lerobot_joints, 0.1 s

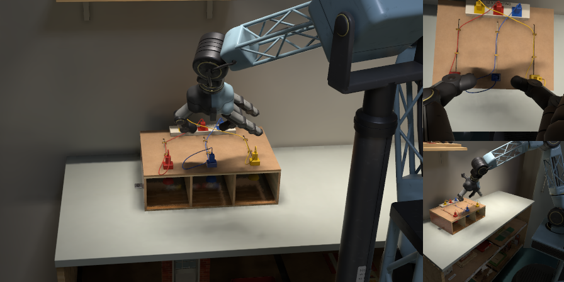R joints 16 20 59 107 130 -52 -19, 676 284 223, 48 -7 -87, -9 -100 4, 56, tips 0 -40 164, 30 125 156, 0 39 167, -30 125 157. Torso joints 380. Base. Camera -853 616 985, 87 -19 -45, -21 -98 2
{"j1.pos": 15.9, "j2.pos": 19.8, "j3.pos": 58.6, "j4.pos": 106.9, "j5.pos": 129.6, "j6.pos": -52.0, "j7.pos": -18.7, "grip.pos": 37, "thumb_x.pos": 0.0, "thumb_y.pos": -39.8, "thumb_z.pos": 163.8, "index_x.pos": 30.3, "index_y.pos": 125.1, "index_z.pos": 156.4, "middle_x.pos": 0.0, "middle_y.pos": 39.2, "middle_z.pos": 167.3, "ring_x.pos": -30.3, "ring_y.pos": 125.0, "ring_z.pos": 156.7, "t1.pos": 380.0, "forward.pos": 0.0, "left.pos": 0.0, "turn_left.pos": 0.0}

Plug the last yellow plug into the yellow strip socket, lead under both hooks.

{"j1.pos": 16.7, "j2.pos": 18.6, "j3.pos": 59.4, "j4.pos": 107.7, "j5.pos": 130.8, "j6.pos": -52.0, "j7.pos": -19.0, "grip.pos": 45, "thumb_x.pos": 0.0, "thumb_y.pos": -46.8, "thumb_z.pos": 173.5, "index_x.pos": 30.3, "index_y.pos": 125.5, "index_z.pos": 156.1, "middle_x.pos": 0.0, "middle_y.pos": 45.5, "middle_z.pos": 176.5, "ring_x.pos": -30.3, "ring_y.pos": 124.5, "ring_z.pos": 157.3, "t1.pos": 380.0, "forward.pos": 0.1, "left.pos": 0.0, "turn_left.pos": 0.0}
